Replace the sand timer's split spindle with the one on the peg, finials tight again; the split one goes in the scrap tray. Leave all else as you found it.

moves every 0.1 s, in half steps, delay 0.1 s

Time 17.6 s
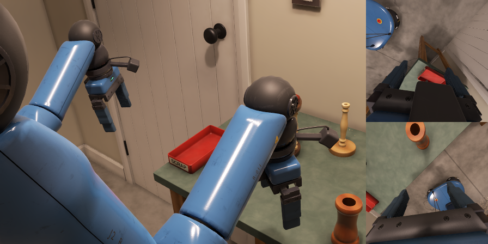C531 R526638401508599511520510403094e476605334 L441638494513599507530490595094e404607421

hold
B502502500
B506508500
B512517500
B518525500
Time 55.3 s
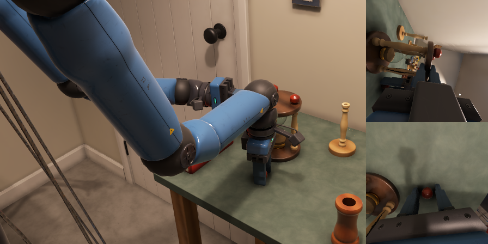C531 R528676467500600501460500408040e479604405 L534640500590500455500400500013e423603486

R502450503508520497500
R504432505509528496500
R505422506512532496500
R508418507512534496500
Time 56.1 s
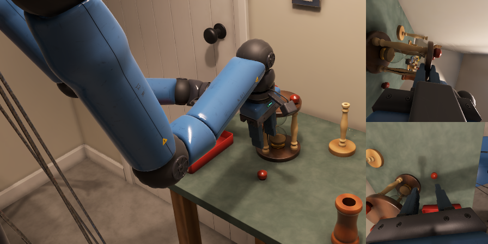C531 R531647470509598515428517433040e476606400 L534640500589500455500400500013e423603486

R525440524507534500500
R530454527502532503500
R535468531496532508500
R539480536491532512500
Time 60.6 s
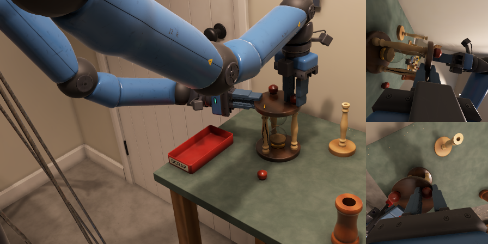C531 R553638491500600500560500420032e501581430 L534640500590500455500400500013e423603486

R499500498500508500500
R500500500500546500500
R500500500500586500500
R500500500500604500500
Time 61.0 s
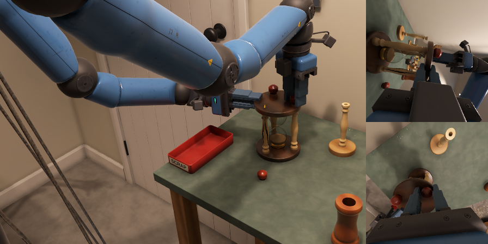C531 R553638491500600500539500408030e501581430 L534640500590500455500400500013e423603486

R500500500500608500500
R500500500500608500500
R500500500500608500500
R500500500500608500500
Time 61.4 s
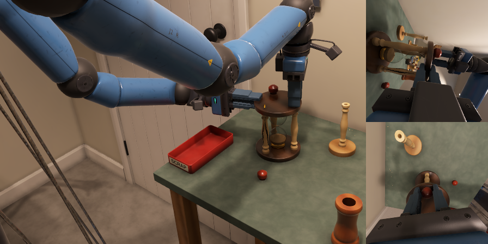C531 R553638491500600500458500409030e501581430 L534640500590500455500400500013e423603486

R500500500500608500500
R500498500500608500500
R500498500500608500500
R499500498500608500500
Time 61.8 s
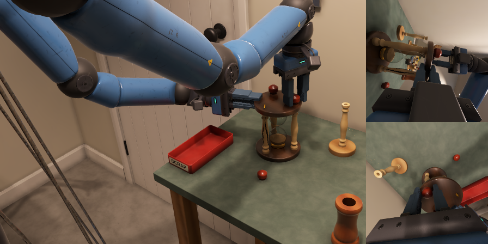C531 R553638491500600500405500470030e501581430 L534640500590500455500400500013e423603486

R499500498500608500500
R500500500501608502500
R500500500501608502500
R500500500500608500500
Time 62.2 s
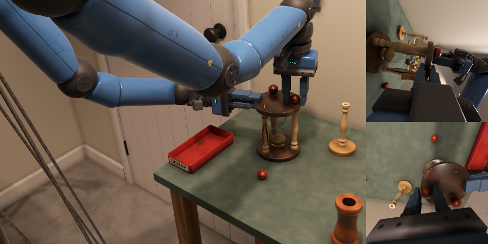C531 R553638491500600501414500550030e501581430 L534640500590500455500400500013e423603486

R498500501498608501500
R498500501498608501500
R500498500500608500500
R500498500500608500500
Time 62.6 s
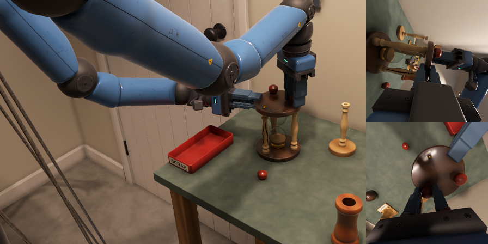C531 R553638491500600500479500598030e501581430 L534640500590500455500400500013e423603486

R500500500500608500500
R500500500500608500500
R500500500500608500500
R500500500500608500500
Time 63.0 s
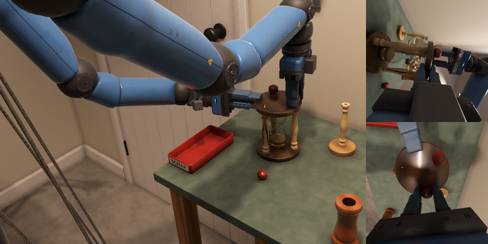C531 R553638491500600500558500581030e501581430 L534640500590500455500400500013e423603486

R500498500500608500500
R500498500500608500500
R500500500500608500500
R500500500500608500500
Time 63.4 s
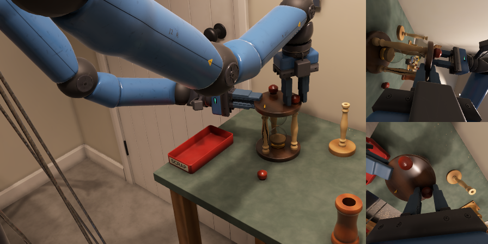C531 R553638491500600500599500511030e501581430 L534640500590500455500400500013e423603486

R500500500500600500500
R500500500500562500500
hold
hold
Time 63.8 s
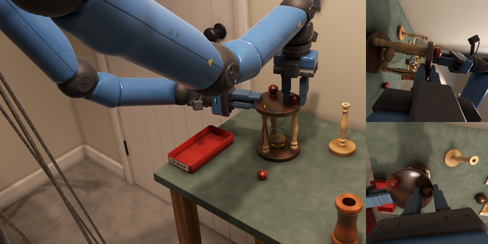C531 R553638491500600500589500454030e501581430 L534640500590500455500400500013e423603486

R500500500500500500469
hold
hold
hold
hold
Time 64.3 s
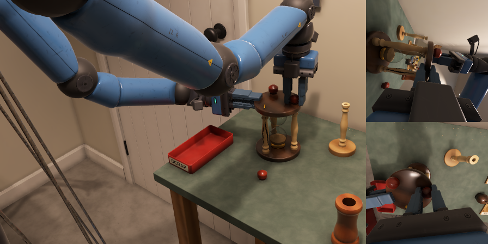C531 R553638491500600500589500454024e501581430 L534640500590500455500400500013e423603486

hold
R500498500500492500500
R500498500500454500500
R500498500500412500500
R500498500500396500500
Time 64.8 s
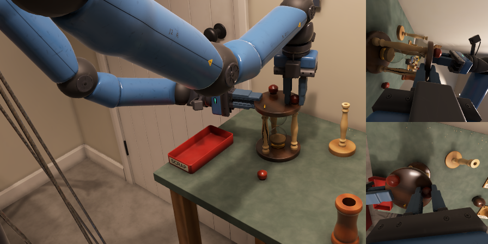C531 R553638491500600500595500468024e501581430 L534640500590500455500400500013e423603486

R500498500500392500500
R500498500502392499500
R500498500502392499500
R500498500500392500500
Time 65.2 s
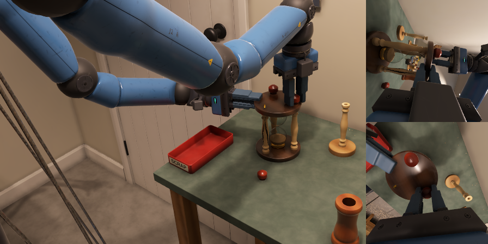C531 R553638491500600500588500548024e501581430 L534640500590500456500400500013e423603486

R500498500500392500500
R500498500502392499500
R500498500502392499500
R500498500500392500500
